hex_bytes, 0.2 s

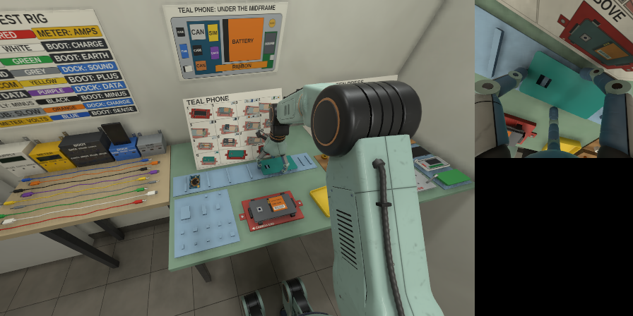R 151 570 518, 0 100 0, 97 0 25, 93, tips 0 -55 147, 47 27 147, -47 27 147. Base. Head -14 46. Camera 1396, 0 72 70, 100 0 0

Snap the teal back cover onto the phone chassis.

8008008008008008005C680080080080080080083D7DD800800800800800800
